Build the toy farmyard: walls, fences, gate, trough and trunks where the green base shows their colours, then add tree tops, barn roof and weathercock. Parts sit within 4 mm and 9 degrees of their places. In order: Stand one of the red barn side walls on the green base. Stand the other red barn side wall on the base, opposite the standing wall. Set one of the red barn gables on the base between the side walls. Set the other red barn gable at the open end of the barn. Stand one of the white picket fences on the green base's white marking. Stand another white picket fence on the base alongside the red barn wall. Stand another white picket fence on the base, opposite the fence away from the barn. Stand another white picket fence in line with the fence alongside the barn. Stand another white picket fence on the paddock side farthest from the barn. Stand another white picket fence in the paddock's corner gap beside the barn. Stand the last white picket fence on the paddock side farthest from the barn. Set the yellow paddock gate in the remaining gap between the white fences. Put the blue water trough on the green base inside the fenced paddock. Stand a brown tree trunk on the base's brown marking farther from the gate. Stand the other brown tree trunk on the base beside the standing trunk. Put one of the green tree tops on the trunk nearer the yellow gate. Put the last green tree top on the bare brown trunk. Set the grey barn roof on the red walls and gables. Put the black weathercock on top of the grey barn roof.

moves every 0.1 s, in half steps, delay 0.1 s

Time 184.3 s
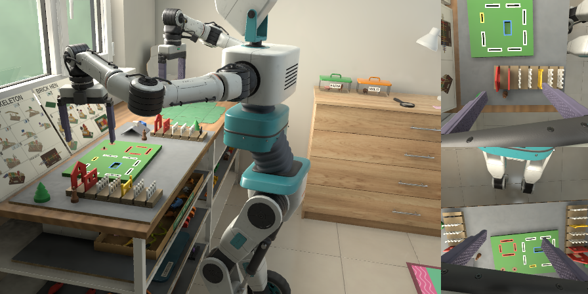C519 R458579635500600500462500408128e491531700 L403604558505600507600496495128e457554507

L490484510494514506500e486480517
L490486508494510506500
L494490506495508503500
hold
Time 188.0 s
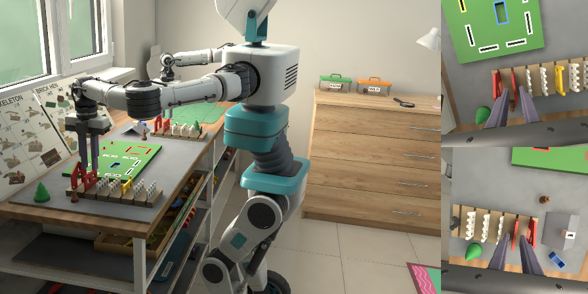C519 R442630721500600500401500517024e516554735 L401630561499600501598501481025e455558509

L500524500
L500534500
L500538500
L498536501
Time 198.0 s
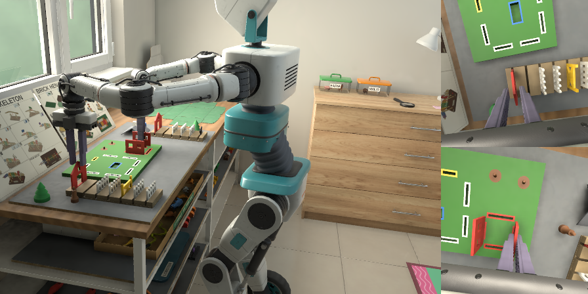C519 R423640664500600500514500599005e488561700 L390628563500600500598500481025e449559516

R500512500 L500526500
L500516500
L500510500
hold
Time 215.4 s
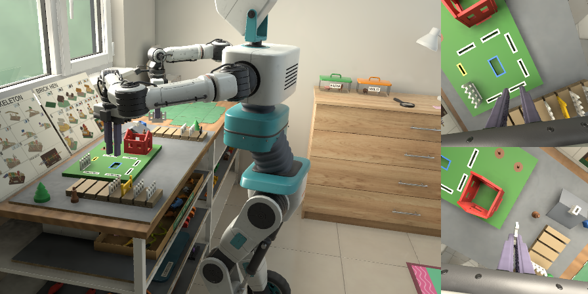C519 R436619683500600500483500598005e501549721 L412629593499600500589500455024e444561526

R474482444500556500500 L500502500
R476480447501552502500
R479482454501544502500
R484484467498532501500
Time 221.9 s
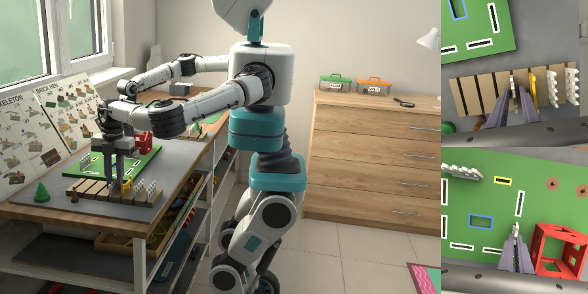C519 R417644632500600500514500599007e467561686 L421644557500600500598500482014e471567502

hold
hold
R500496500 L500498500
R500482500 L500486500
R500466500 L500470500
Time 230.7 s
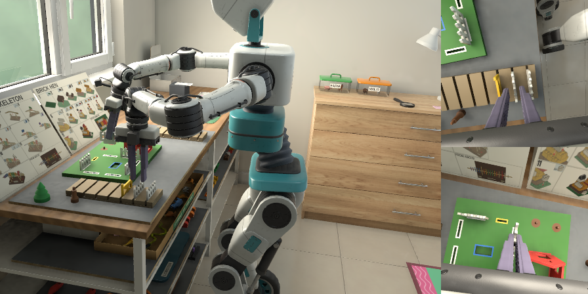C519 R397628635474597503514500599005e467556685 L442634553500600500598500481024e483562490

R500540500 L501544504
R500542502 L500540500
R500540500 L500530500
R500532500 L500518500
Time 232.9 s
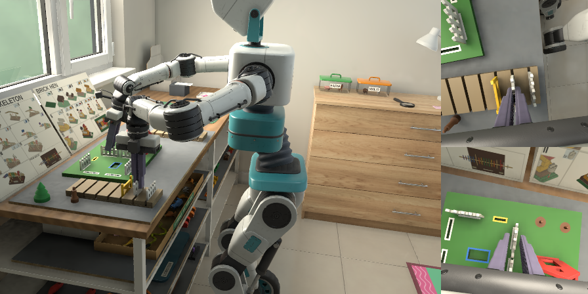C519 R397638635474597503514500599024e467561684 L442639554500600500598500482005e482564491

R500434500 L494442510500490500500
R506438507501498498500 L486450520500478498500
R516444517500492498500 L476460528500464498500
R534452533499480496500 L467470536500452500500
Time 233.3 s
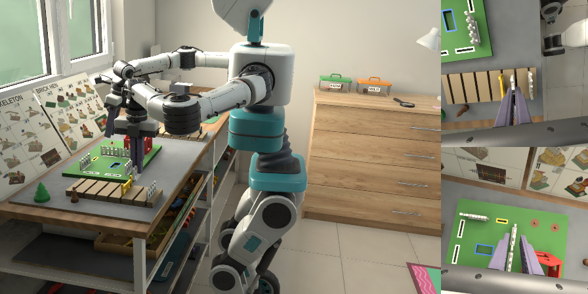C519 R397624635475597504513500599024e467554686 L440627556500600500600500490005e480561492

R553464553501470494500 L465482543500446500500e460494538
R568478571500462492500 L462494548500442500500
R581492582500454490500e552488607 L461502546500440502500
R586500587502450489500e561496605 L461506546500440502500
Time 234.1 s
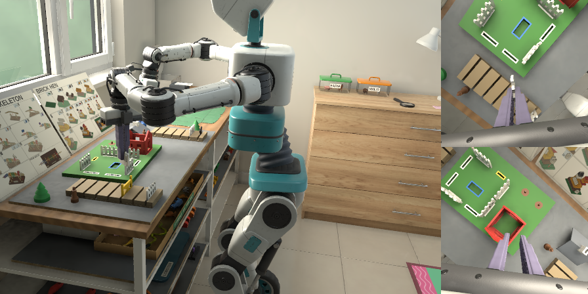C519 R426617665484599493457499590024e487549725 L424624574501600500573500568005e463562511

R589526590506450490500 L463514545500440502500
R589528590506450492500 L465514543500444502500e478500548
R589532590506452492500 L468512538500450502500
R587532591506452492500 L473510533500458502500
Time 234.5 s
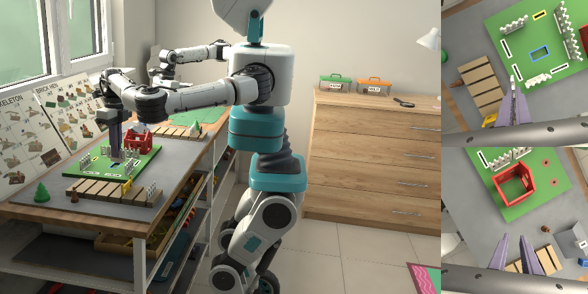C519 R445622685493599493427499568024e506552740 L416627584500600500537500593005e458563522

R585530591509452494500 L481510523500472500500
R582530588509454494500 L491508512500484500500
R576528579507456496500
R560526564505464497500 L500500500
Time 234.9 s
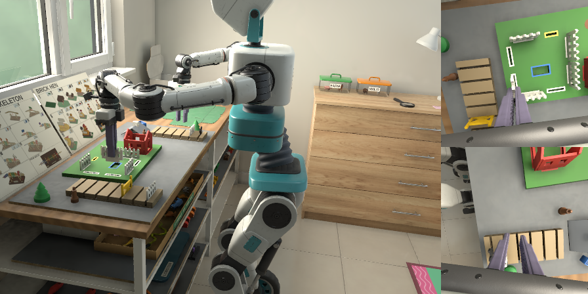C519 R463628705498600497408500538024e527554748 L412629590500600500514500599005e455564529

R541522544503476497500
R522516524503486497500
R508508508
hold
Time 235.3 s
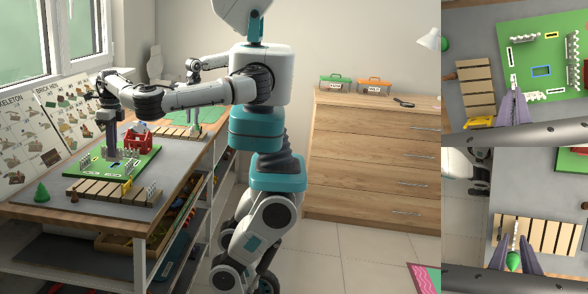C519 R473633715500600500402500519024e539554749 L412629590500600500514500599005e456564529

hold
R496516501 L500512500
R495534503 L500528498
R497542503 L500540500
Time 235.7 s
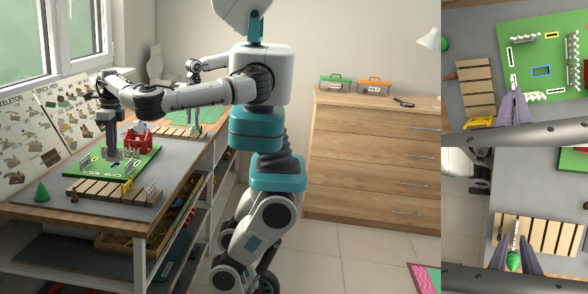C519 R473635715500600500402500519024e539554749 L412630589500600500514500599005e456564529

R498540500 L498544500
R500530500 L500540500
R500518500 L500534500
L500524502
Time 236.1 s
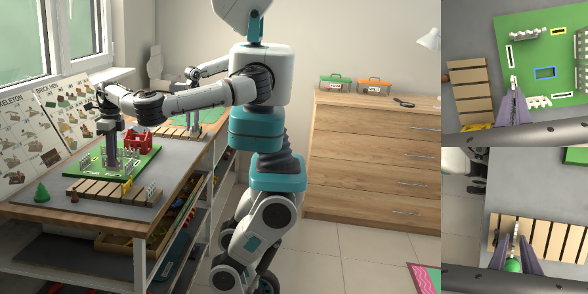C519 R473643716501600500402501519024e537556749 L411639589500600500514500599005e456569529

R500502500 L500518502
L500516500
L500514498
L500510500
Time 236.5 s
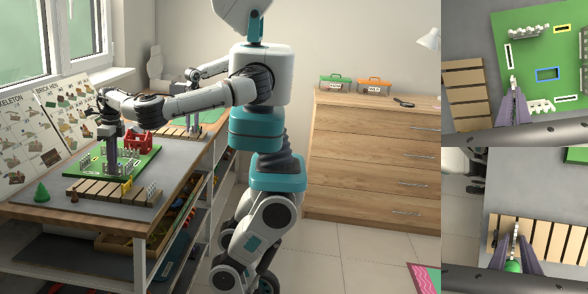C519 R473644716500600500402500519024e536556749 L412643590500600500514500599005e457571530

L500504500
hold
R500500500
L500500500
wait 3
R500500500500500500476 L500500500500500500519
hold
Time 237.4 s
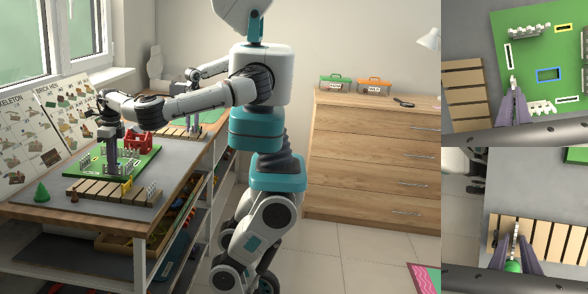C519 R473644716500600500402500519024e536556749 L411644590500600500514500599005e457571530

hold
hold
hold
hold
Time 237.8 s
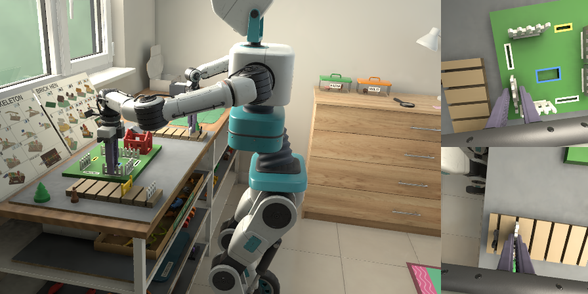C519 R473644715500600500402500519005e537556749 L411644590500600500514500599024e457571530

hold
R500490500 L500488500
R500476500 L500474500
R500464500 L500462498
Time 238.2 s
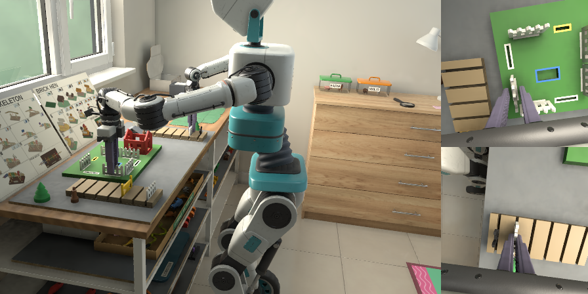C519 R473642716500600500402500519005e537556749 L411642590500600500514500599024e457571530

R500460498 L500458500
R495462489 L505458495500506500500
R488464474 L514464489500514500500
R476464450 L523472476500526500500
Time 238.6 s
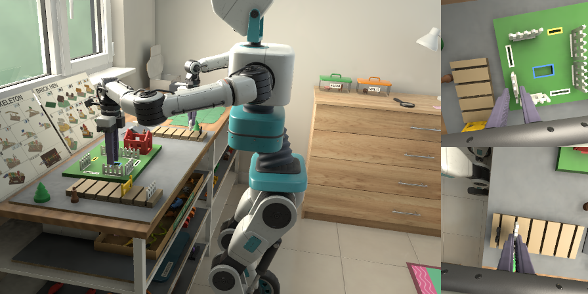C519 R472634714500600500402500519005e538555749 L412634589500600500517500598024e456568528

R462464427500498500500 L533480466500540500500
R454466408 L543486457500550498500
R450468399e395492473 L549490454500556498500
R449468395500498500500 L550496451500558498500e529486440
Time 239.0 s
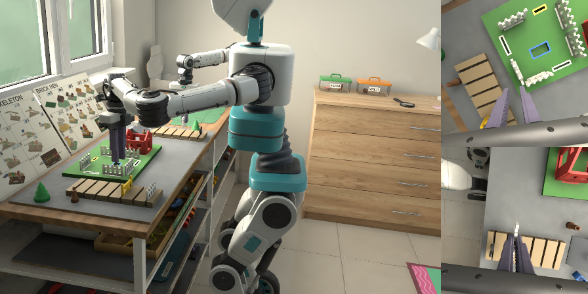C519 R464627697500600500402500518005e523555747 L420629581500600500547500588024e460566519

R448468393 L552498451500560500500e534488441
R448468393 L552498451500560500500
R448470393499498502500 L550500451500558498500
R446472393 L550502451500558498500
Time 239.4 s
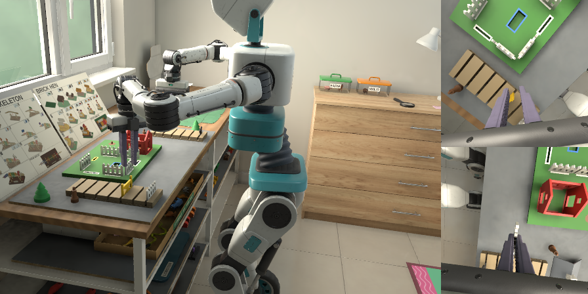C519 R453620674501600501401501517005e499552736 L432629570499600500581501559024e467564506

R446472393 L550502451500560498500
R448476393498498500500 L550506449500560498500
R448478393 L550508451500558498500
R446484393 L549512454500554498500
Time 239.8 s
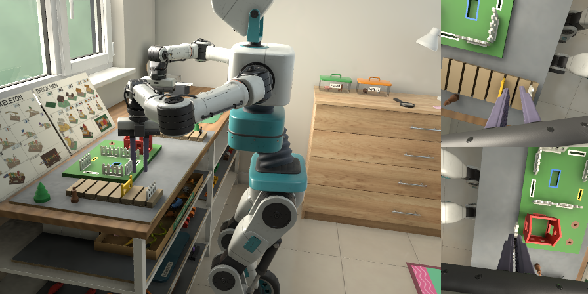C519 R442614650501600500401501516005e481550717 L443630560500600500598500518024e477563494

R446490393500498502500 L544514459500550500500
R450500401 L532516468500538500500
R457510411 L522514480500524498500
R466526434499498502500 L510510491500512498500
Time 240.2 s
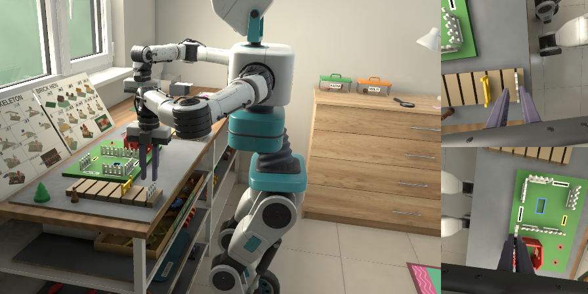C519 R431612627501600501401501515005e469548694 L451633552500600501599500485024e488562486

R476540458
R487548480 L500500500
R494552493
R498550500
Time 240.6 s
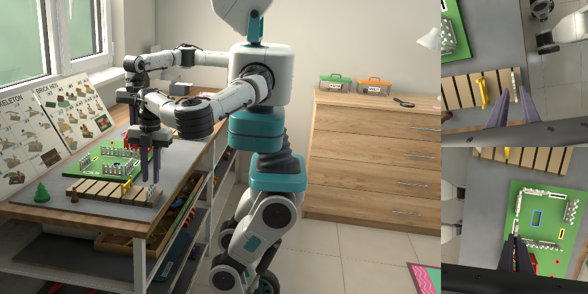C519 R427621619500600500401500514005e466552683 L452634551501600500598500481024e489562486

R500544502
R500526502
R500510500
hold
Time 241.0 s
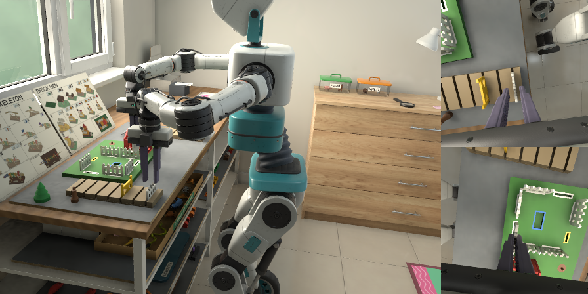C519 R427629619500600500401500514005e466557683 L452634551501600500598500482024e489562486

R500500500
hold
R500510500 L500514502
R500524500 L501532504
R500536500 L500542502
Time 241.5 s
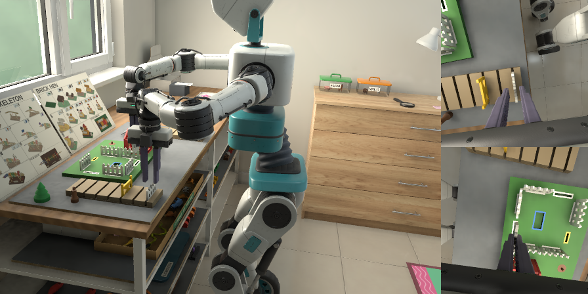C519 R427630619500600500401500514005e466557682 L452635551501600500598500482024e489562486

R500542500 L500542500
R500540500 L502532500500500502500
R500536500 L500520500e500500500
R500526500 L500510500e497496503
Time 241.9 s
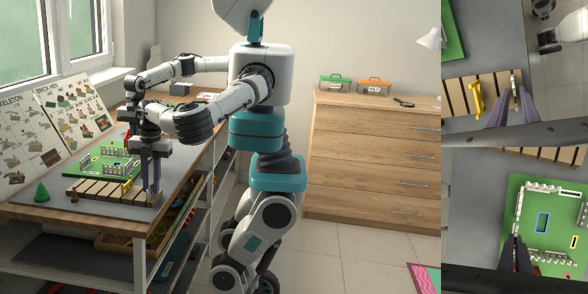C519 R427638619500600500401500514005e467562682 L452643552500600500598500482024e489565486

R500520500
R500516500
R500516500
R500510500
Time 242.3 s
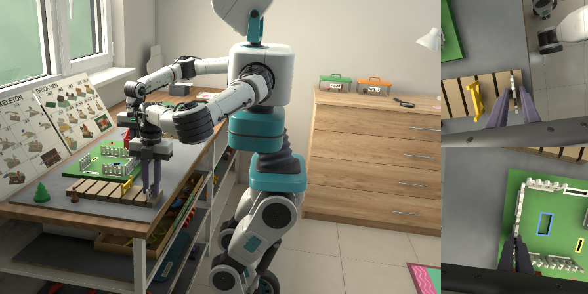C519 R427643619500600500401500514005e467564681 L452644552500600500598500482024e488564486

hold
hold
R500502500500500500519 L500500500500500500476
hold
hold
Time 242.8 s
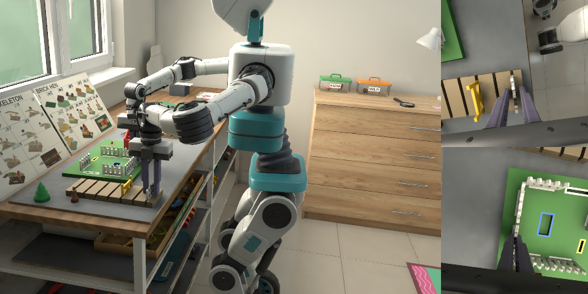C519 R427644619500600500401500514005e467565681 L452644552500600501598500482024e488564486

hold
hold
hold
R500496500 L500496500
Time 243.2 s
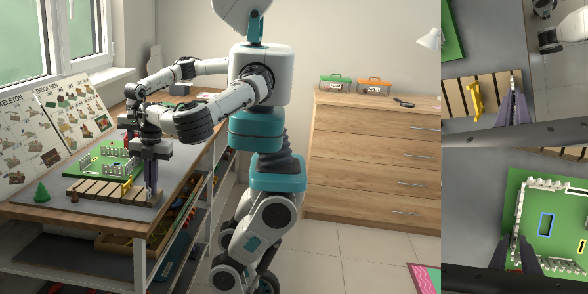C519 R427644619500600500401500514024e467565681 L452644552500600501598500482005e488564486

R500484500 L500482500
R500470500 L500466500
R500460500 L500458500
R501454504 L497454503500498500500
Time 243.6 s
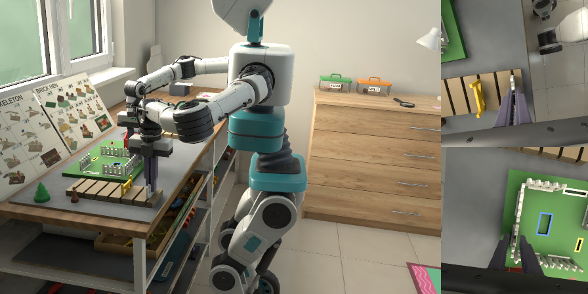C519 R427641619500600500401500514024e467563682 L452640552500600501598500482005e489563486

R501450514500502500500 L488452509500490498500
R499450531500506500500 L473452518500480498500
R499450549500512500500 L456456531500466500500
R498450564500514500500 L440460541500456500500
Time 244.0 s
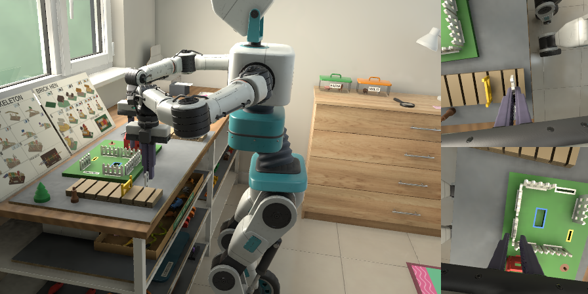C519 R427630622500600500401500516024e467558686 L449630553500600501599500489005e486561488

R497452568500514498500 L429468549500448500500
R498458562500514498500 L424476553500442500500
R498464546500510500500 L424486553498440500500e441494563
R500472527502506500500 L423494551499440502500
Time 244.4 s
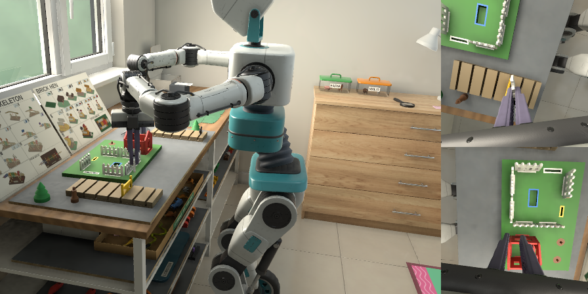C519 R426620636500600499404500527024e470552698 L435623563501600501596499527005e473561499

R501486512 L422502551501442504500
R500496502 L422506553500442502500
L422508553500442502500
L422512553501440504500
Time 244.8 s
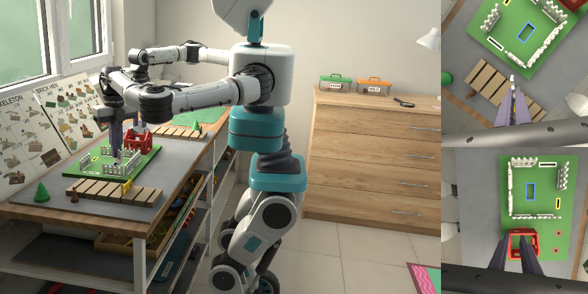C519 R426616640500600500404500529024e471551700 L418623575501600500575499567005e461561514

L422514551501440504500
L425516550500444502500
L431516547500448502500
L441518538501456504500
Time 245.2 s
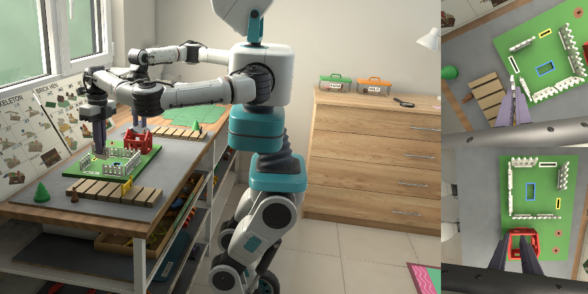C519 R426616640500600500404500529024e471551700 L401625586501600500539499592005e454562533

L457518526499470504500
R500500500 L473514515499482502500
L487508505500492502500
hold
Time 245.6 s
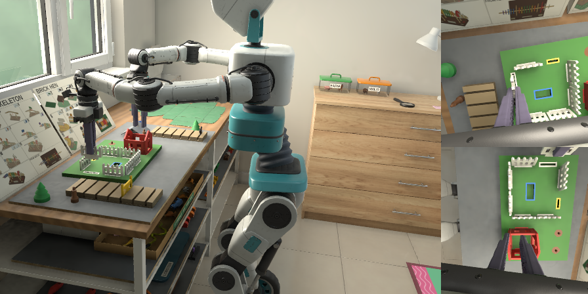C519 R426616640500600500404500529024e471551700 L392629592500600500515500599005e452562547

hold
hold
L500512500
L500526500e500504502
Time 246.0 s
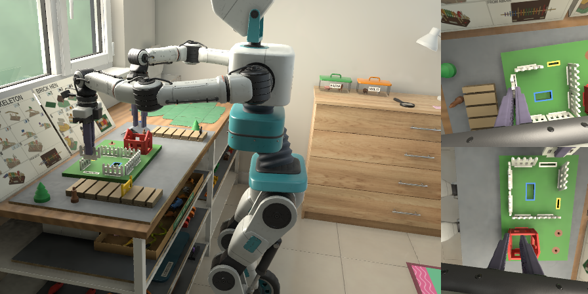C519 R426616640500600500404500529024e471551700 L391629592499600500514500599005e452562547

L500540500
L498544500
L500542500
L500532500
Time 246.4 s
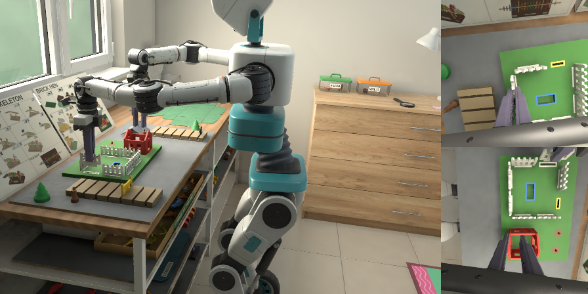C519 R426616640500600500404500529024e471551700 L391637592500600500514500599005e452565548

L500524500
L500518500
L500516500
L500516500
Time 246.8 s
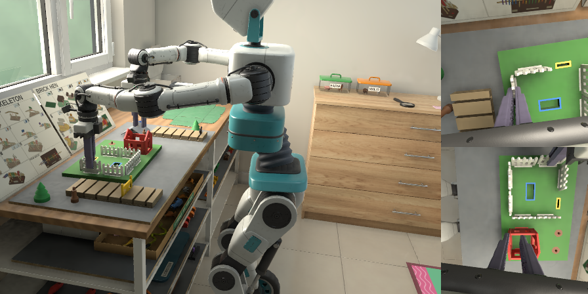C519 R426616640500600500404500529024e471551700 L391642592499600500514500599005e453568549

L500510500
hold
hold
L500502500500500500519
hold
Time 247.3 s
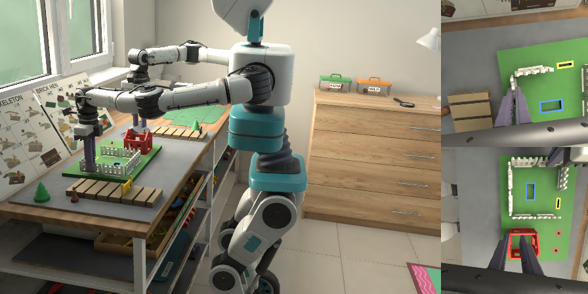C519 R426616640500600500404500529024e471551700 L391644592499600500514500599005e453569549

hold
hold
hold
hold
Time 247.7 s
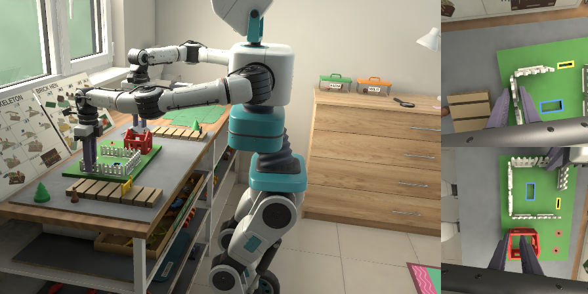C519 R426616640500600500404500529024e471551700 L391645592499600500514500599024e453569549

L500490500
L500474500
R499504494498502500500 L500460500
R496512482496504501500 L500454500
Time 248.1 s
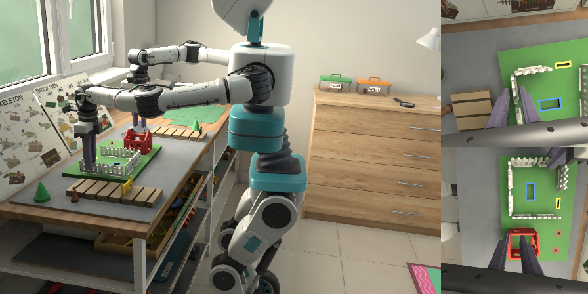C519 R426616640500600500404500529024e471551700 L391641592499600500514500599024e453568549

R491518463492510502500 L503454493498502500500
R486522442487516505500 L510458481498506500500
R482524424483520508500 L522464462500512500500
R482526412481524508500e489516463 L533470441501520498500e511484415
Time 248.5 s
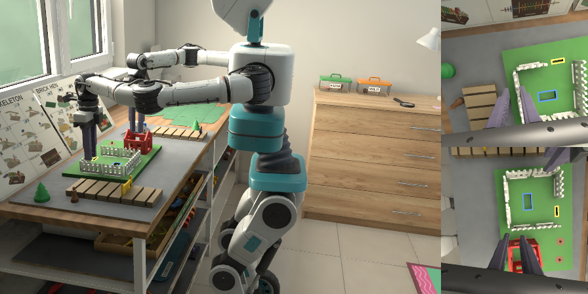C519 R424621630497600493407500538024e470553697 L393631590499600499517501598024e452564545

R480526412482526510500 L544476422501528498510e520488401
R481524418484522510500 L551480412500532498500e533496394
R483522434486518509500 L554482407500534498500e542498396
R488520456491512506500 L556486405500534498500e545494403
